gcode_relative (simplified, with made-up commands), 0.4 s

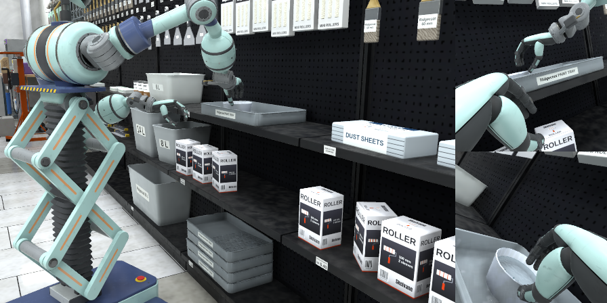R 623 -303 846, 51 24 -83, 77 31 56, 34, tips 15 22 125, 21 71 125, 4 71 126, -13 71 122. L 451 -152 757, 15 -65 -75, -73 44 -53, 34, tips 15 -22 124, 21 -71 126, 4 -71 125, -12 -72 121. Camera -800 -1493 1008, 74 64 -21, 65 -76 0

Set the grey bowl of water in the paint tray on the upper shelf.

T1 G91 G1 X-28.8 Y-12.8 Z26.0 A-0.3 B-0.3 C0.5 S34.0
